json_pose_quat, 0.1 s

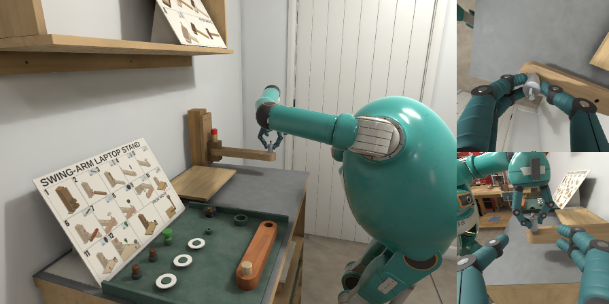R 488 -229 177, -12 98 -17, 99 12 0, 70, tips 0 -44 145, 12 42 147, -12 43 147. L 475 -104 146, 2 2 -100, 92 39 2, 16, tips 0 17 145, 12 -16 146, -12 -16 146. Base. Camera 39 1124 510, 45 -85 -29, -89 -46 -3
{"right": {"position": [0.488, -0.229, 0.177], "rotation": [0.484, -0.506, -0.571, -0.427], "gripper": 0.070, "thumb": [0.000, -0.044, 0.145], "index": [0.012, 0.042, 0.147], "middle": [-0.012, 0.043, 0.147]}, "left": {"position": [0.475, -0.104, 0.146], "rotation": [0.003, 0.552, 0.834, 0.011], "gripper": 0.016, "thumb": [0.000, 0.017, 0.145], "index": [0.012, -0.016, 0.146], "middle": [-0.012, -0.016, 0.146]}, "base": [0.000, 0.000, 0.000]}

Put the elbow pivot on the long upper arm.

{"right": {"index": [0.012, 0.043, 0.147], "middle": [-0.012, 0.043, 0.146]}, "left": {"position": [0.475, -0.105, 0.146], "rotation": [-0.001, 0.742, 0.670, 0.017], "gripper": 0.001, "thumb": [0.000, 0.006, 0.141], "index": [0.012, -0.007, 0.143], "middle": [-0.012, -0.008, 0.143]}}
